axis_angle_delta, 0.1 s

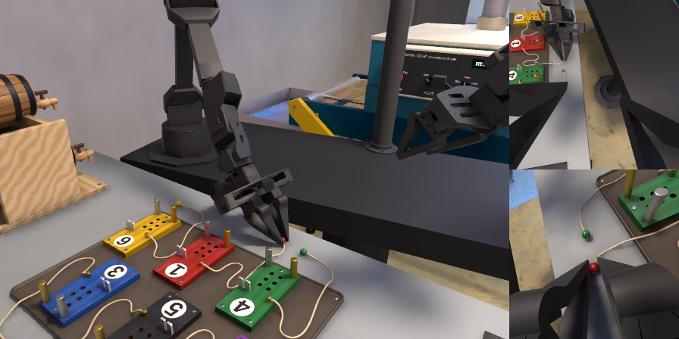R 359 -61 7, 22 62 -75, 94 -34 -1, 10. L 312 128 181, -20 -56 -80, -87 49 -12, 66. Camera 884 157 394, -81 -41 -42, -45 89 0

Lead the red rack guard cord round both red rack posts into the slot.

right position: -0.1 -0.2 0.1; rotation: -0.56 0.54 -0.63 0.9; gripper: 0.0
left position: 0.0 0.0 0.0; rotation: -0.68 0.73 0.11 0.1
